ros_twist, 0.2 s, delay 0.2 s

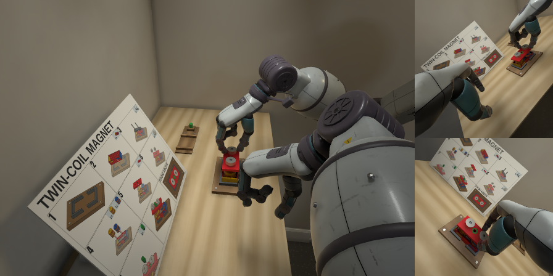R 634 -216 93, 1 -2 -100, 92 39 0, 15, tips 20 35 153, 23 84 155, 9 56 79. L 520 58 154, 1 0 -100, -98 18 -1, 29, tips 22 -24 154, 22 -92 155, 9 -54 92. Base. Camera 523 478 570, 22 -81 -54, -96 -27 0

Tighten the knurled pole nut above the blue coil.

right_twist: {linear: {x: 0.001, y: -0.001, z: 0.002}, angular: {x: 0.00, y: 0.00, z: 1.34}}
right_gripper: {position: 0.013}
right_thumb: {thumb_x: 0.006, thumb_y: 0.009, thumb_z: -0.003}
right_index: {index_x: -0.005, index_y: -0.011, index_z: 0.000}
right_middle: {middle_x: 0.000, middle_y: -0.005, middle_z: 0.035}
left_twist: {linear: {x: 0.000, y: 0.000, z: 0.000}, angular: {x: 0.00, y: 0.00, z: 0.00}}
left_gripper: {position: 0.029}
left_thumb: {thumb_x: 0.000, thumb_y: 0.000, thumb_z: 0.000}
left_index: {index_x: 0.000, index_y: 0.000, index_z: 0.000}
left_middle: {middle_x: 0.000, middle_y: 0.000, middle_z: 0.000}
cmd_vel: {linear: {x: 0.000, y: 0.000}, angular: {z: 0.00}}
